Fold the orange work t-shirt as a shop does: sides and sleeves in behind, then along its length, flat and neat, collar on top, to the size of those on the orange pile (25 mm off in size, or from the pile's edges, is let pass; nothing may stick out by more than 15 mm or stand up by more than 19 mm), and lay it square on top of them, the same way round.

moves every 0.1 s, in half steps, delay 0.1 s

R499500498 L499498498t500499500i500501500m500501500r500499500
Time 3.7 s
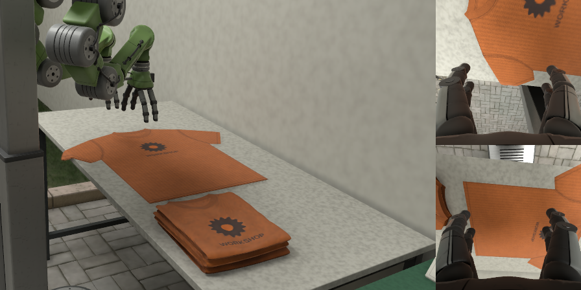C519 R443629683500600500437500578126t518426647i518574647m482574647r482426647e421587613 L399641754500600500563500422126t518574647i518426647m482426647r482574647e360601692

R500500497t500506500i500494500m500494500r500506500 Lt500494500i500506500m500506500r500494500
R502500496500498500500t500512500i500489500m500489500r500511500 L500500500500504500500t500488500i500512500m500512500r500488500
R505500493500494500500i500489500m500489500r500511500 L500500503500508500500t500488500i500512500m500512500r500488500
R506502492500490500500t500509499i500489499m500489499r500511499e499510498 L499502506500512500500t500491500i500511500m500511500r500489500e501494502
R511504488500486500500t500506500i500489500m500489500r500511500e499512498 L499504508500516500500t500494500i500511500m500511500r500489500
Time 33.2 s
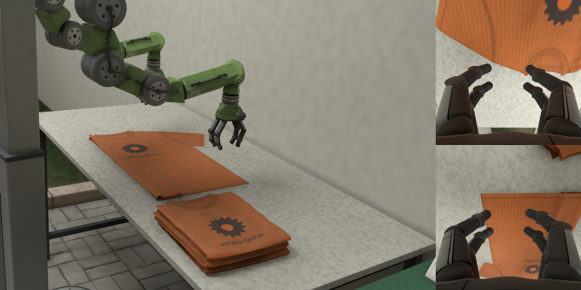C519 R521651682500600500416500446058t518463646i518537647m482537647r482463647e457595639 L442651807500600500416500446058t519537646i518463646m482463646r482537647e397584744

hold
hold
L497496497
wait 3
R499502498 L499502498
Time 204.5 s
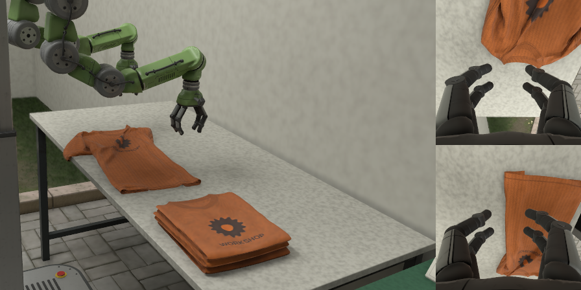C519 R486645698500600500416500446052t519466646i518534646m482534646r482467646e419598663 L414645810500600500415500447053t518534646i518466646m482466646r482534646e360586755

R498522482500504500500t500500501i500501500m500501500r500499500 L515522495500512500500t500500501i500500501m500499500r500501500
R500532477500504500500t500497501i500505501m500505501 L520534494500516500500t500503501i500496501
R502540474500504500500 L525542494501518499500t500502500
R502548472500504500500 L525548494501520499500
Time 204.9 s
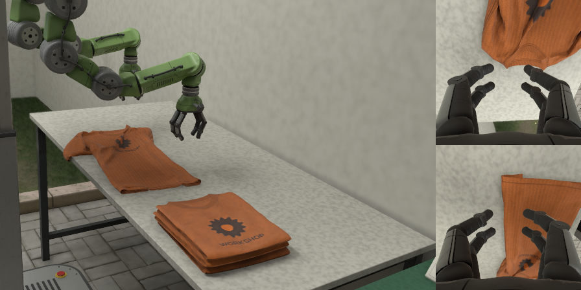C519 R486652694499600500414499448052t519466647i518534646m482534646r482466646e417601661 L418652809500600500410500457052t518534647i518466647m482466646r482534646e362588756

R501552473500504500500 L525550494500520500500
R499556472501504499500 L525554494500520500500
R499558472500504497500 L525558494501518499500
R498560473499504499500 L525562494501518499500
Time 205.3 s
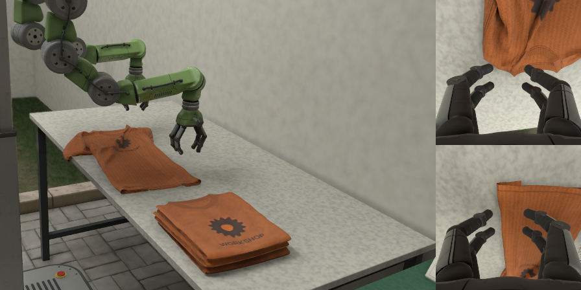C519 R487664688500600500413500451053t519466647i518534646m482534646r482466646e415605659 L424663809499600500405499470053t518535647i518466647m482465646r482534646e367592758

R500560475500504500500 L525560494501518499500
R501556476500504500500 L523556494501518499500
R501550479 L520550494501516499500
R498536484500502497500 L514536497501510499500
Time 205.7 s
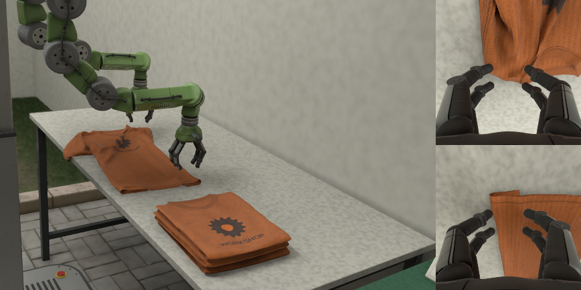C519 R487676683499600500412499453053t519466647i518534646m482534646r482466646e415608658 L429676808499600500402499482053t518535647i518466647m482465646r482534646e371594760

R498520490501502499500 L507522498499506499500
R497508494 L501508499
hold
L499498499501500499500
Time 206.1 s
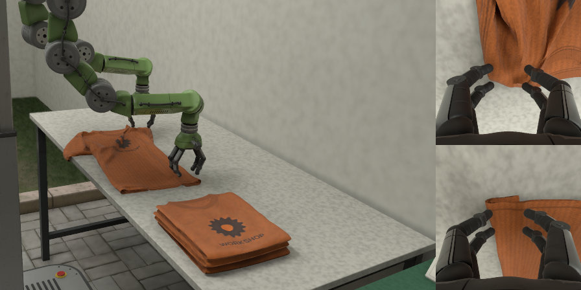C519 R487679682499600500411500454053t519466647i518534646m482534646r482466646e414609657 L430679807500600499401500485053t518535647i518466647m482465646r482534646e373595761

hold
hold
R499502499 L499502499
R499506499 L497506500
